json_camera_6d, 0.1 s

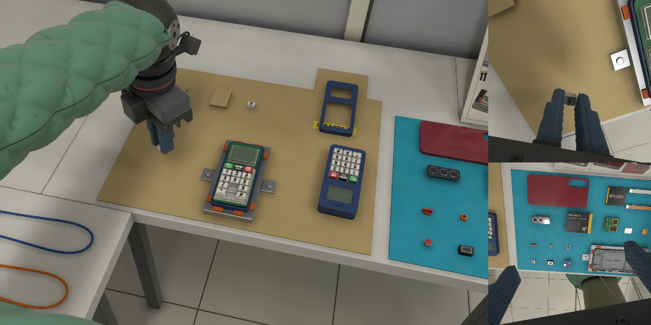R 417 -180 613, -2 64 77, 100 -5 6, 110. L -127 -33 788, -1 64 77, 67 58 -47, 13. Base. Camera 1458, 2 -64 -77
{"right": {"position": [0.417, -0.180, 0.613], "rotation": [-0.080, -0.766, 0.638, 0.997, -0.051, 0.063], "gripper": 0.110}, "left": {"position": [-0.127, -0.033, 0.788], "rotation": [0.741, -0.511, 0.436, 0.672, 0.576, -0.466], "gripper": 0.013}, "base": [0.000, 0.000, 0.000]}

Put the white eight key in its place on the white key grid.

{"right": {"position": [0.417, -0.180, 0.613], "rotation": [-0.080, -0.767, 0.637, 0.997, -0.050, 0.064], "gripper": 0.110}, "left": {"position": [-0.108, -0.025, 0.781], "rotation": [0.950, -0.232, 0.209, 0.312, 0.732, -0.605], "gripper": 0.011}, "base": [0.000, 0.000, 0.000]}
